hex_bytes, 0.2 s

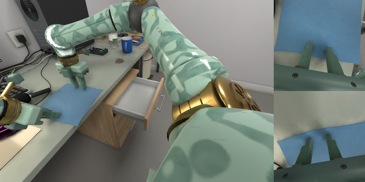R -259 336 422, 0 100 1, 97 0 -26, 30. L -300 332 261, 16 81 56, 96 0 -27, 30. Camera 1091, 0 65 76, 100 0 0

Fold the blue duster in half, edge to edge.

7FE7FE833800800800B9C7EB80682D800800800BA2
